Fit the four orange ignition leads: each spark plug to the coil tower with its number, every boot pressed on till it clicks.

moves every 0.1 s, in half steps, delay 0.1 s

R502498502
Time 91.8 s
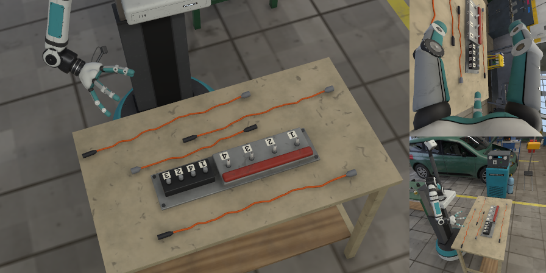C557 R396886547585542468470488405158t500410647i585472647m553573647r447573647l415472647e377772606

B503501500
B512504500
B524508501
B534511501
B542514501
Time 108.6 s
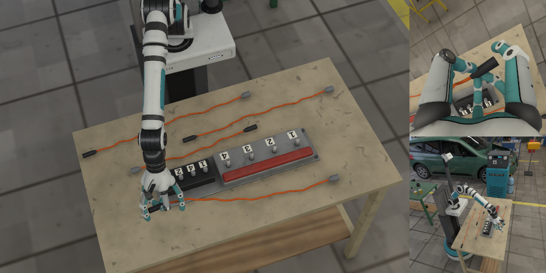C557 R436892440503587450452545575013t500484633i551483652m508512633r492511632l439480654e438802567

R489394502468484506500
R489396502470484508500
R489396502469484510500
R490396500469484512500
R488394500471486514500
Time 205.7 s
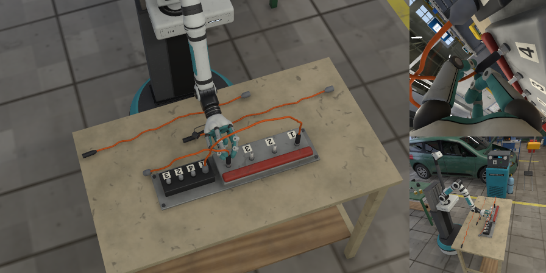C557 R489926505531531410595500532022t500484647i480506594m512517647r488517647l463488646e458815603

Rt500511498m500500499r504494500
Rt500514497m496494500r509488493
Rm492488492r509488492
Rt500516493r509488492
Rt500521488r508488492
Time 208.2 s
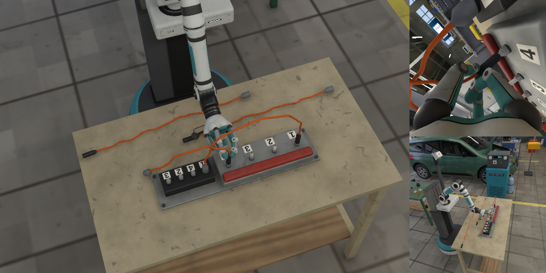C557 R489926504531530410595500532013t500494645i480506594m510519646r492515646l463488646e458815603

hold
R503504505
hold
R499504504
hold
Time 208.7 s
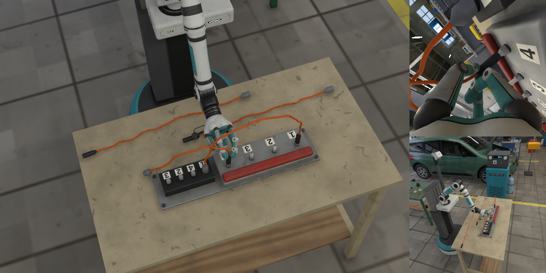C557 R489926504531530410595500532013t500494645i480506594m510519646r492515646l463488646e458815603

hold
Rt500511492
Rt500520483
hold
Rm493487493r507487492
hold
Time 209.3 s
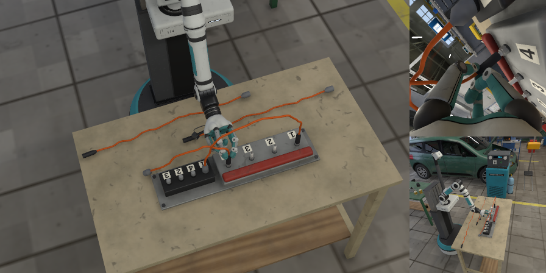C557 R489927504531530410595500532013t500493645i480506594m510518646r492513645l463488646e458815603

hold
hold
hold
hold
R499508504
R499510504
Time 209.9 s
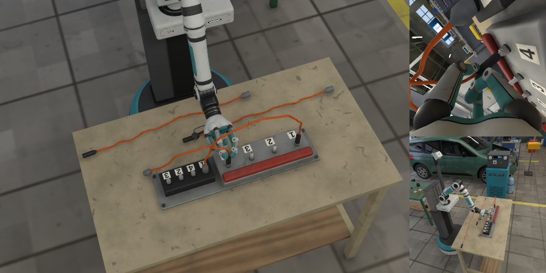C557 R489927504531530410595500532013t500493645i480506594m510518646r492514645l463488646e458815603

R499514504
R500516502
R501518504
R501516504
R501516504
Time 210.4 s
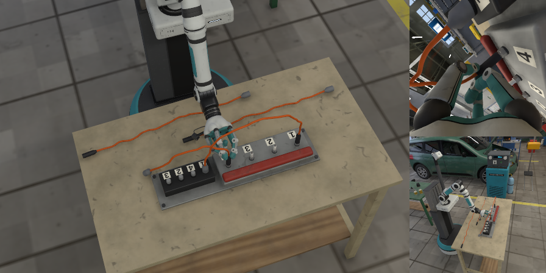C557 R489928504531530410595500532013t500493645i480506594m510519646r492514646l463488646e458817602

R499516504
R501516504
R501516504
hold
hold
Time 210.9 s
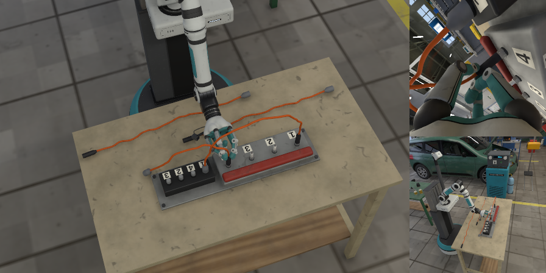C557 R489928504531529409595500532013t500493644i480506594m509519646r492514646l463488646e458817601

hold
hold
hold
R501510504
R501504504
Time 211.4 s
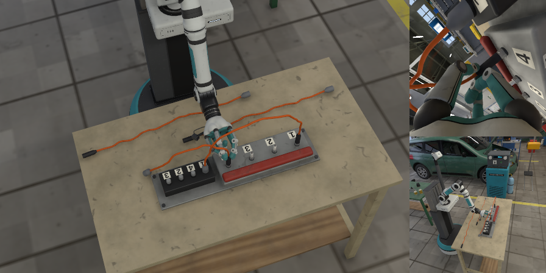C557 R489928504531529409595500532013t500493644i480506594m509519646r492514646l463488646e458817601

R501500504
R501498504
R501498504
R501498504
hold
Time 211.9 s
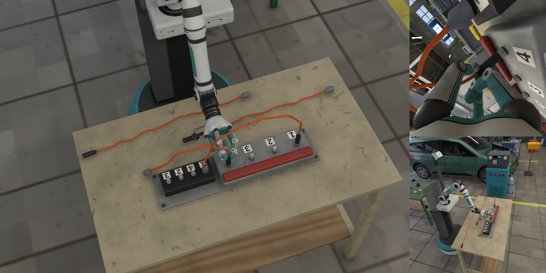C557 R489928504530531410595500532013t500493644i480506594m510519646r493514645l463488646e458816602

hold
Rt500492499m504506499r496506500
Rt500490499
Rt500490499
Rt500489499m505507501r496506500
Rt500487502m504503501r494506500
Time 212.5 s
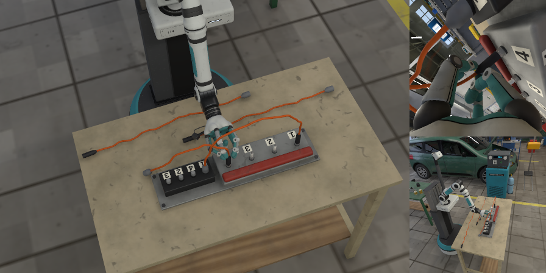C557 R489928505531531410595500532028t500484643i480506594m513524645r489519645l463488646e458816602

Rt500490503m503501501r494506501
Rm502499501
Rt500498502
hold
hold
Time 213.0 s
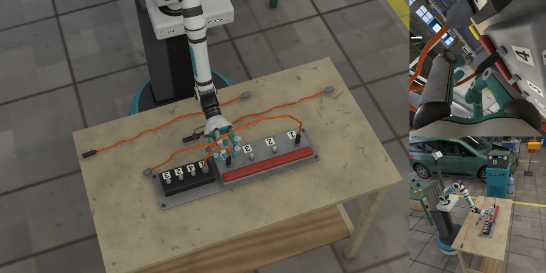C557 R489928505531531410595500532044t500472646i480506594m518525647r483525646l463488646e458816602

R496498511
R492496521
R487494534
R484494542
R481488553505500503500
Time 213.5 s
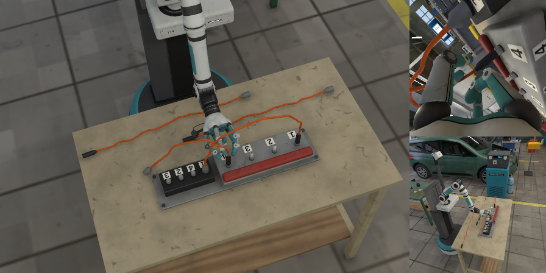C557 R487928510531531410595500532044t500472647i480506594m518525647r483525646l463488646e457814604

R479476557509500504500
R479456557519500506500
R479442553527500509500
R483432546531500510500
R486436540533500511500
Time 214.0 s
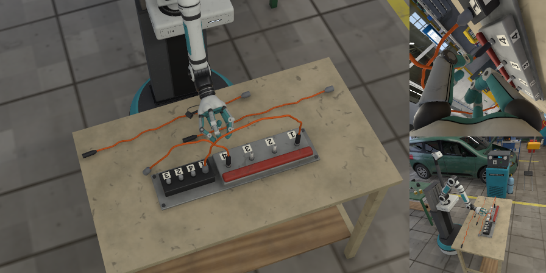C557 R482918524528546416595500532044t500472647i480506594m518525647r483525646l463488646e451797624

R488448532527500509500
R489460524519500506500
R493478513
R495492505504500501500
hold
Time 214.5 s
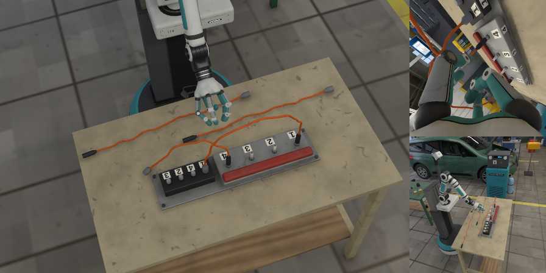C557 R480908531525561425595500532044t500472647i480507594m518525647r483525646l463488646e447790638

hold
Rr499500501
Rt500508500i501500511m500499502r501498502l503502502
Rt500524499i510498536m498497505r502498506l505505506
Rt500542490i525495551m497496508r504497507l508508508
Rt500542485i533493545m499500507r505498506l510509506
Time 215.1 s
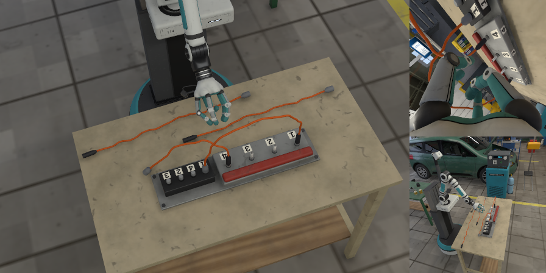C557 R480909531525562425595500532033t500487647i483506616m518525651r483525651l465491651e447790638

Ri534492528m497496503r504497503
Rt500521487m497496500r504497500
Ri519491513r502498500
Rt500517488i519489510m497496497r502497497l504500497
Rt500509495i524485501m497495485r501495486l506498485
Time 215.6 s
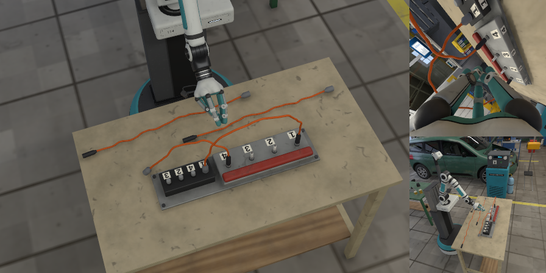C557 R480909531525562425595500532021t500505645i492514637m514521655r488522655l474498655e447790638

Rt500501499i530482485m500498467r500495468l503495467
Rt500494502i530482476m502502459r496502459l499494459
Ri523485483m505507471r494507468l493495469
Ri513491490l492496485
Rt500498501m503504494
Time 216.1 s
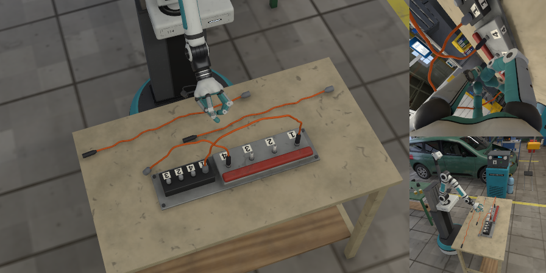C557 R480909531525562425595500532015t500501646i521496612m513518613r486519611l479493611e447790638

Ri503496497m502503497r498502498l497499498
Rt500492502m496495502r503495502
Rt500487504m496495502
Rt500487504i501500500m496495502r504495502
Rt500487503m496495502r504495502
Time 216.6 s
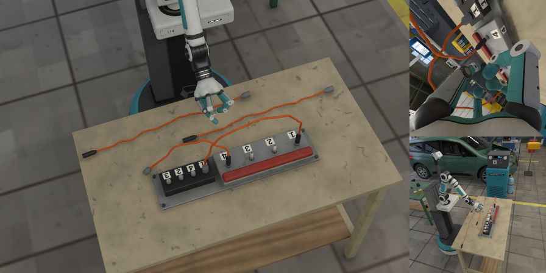C557 R480909531525562425595500532019t500491649i525491608m512517612r487517611l475492608e447790638

Rt500487502m496495501r504495501
Rt500487502m496495501r504495501
Rt500487501m496494501r504495501
Rt500487501m496494501r504495501
Rt500487500m496494501r504494501
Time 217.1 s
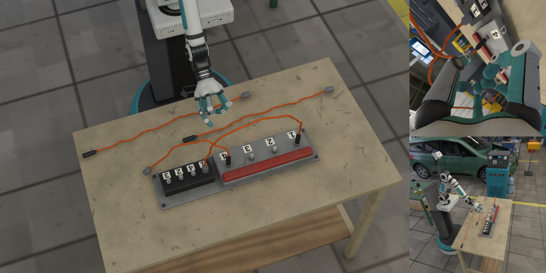C557 R480909531525562425595500532021t500471653i526492608m507510615r492511614l475492608e447790638

Rt500490499m496495500r504495501
Rt500496499m495495500r505495500
Rt500501498m495495500r506496500
Rt500504498m495496501r506496500
R496498501t500505497m495498502r506498501
